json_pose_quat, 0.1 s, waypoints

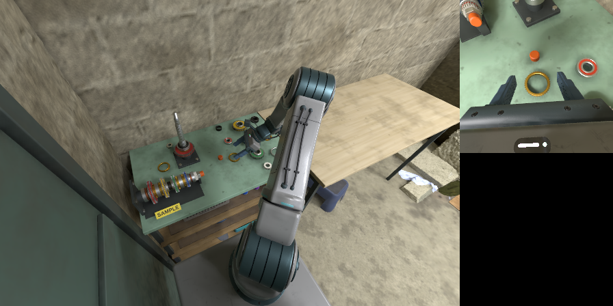R 541 -170 58, 28 65 -71, 92 -39 0, 72. Camera -6 117 747, 60 -27 -75, -42 -91 0
{"arm": {"position": [0.541, -0.170, 0.058], "rotation": [0.212, -0.771, -0.509, -0.319], "gripper": 0.072}}

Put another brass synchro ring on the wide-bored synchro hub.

{"arm": {"position": [0.539, -0.173, 0.056], "rotation": [0.214, -0.771, -0.506, -0.320]}}
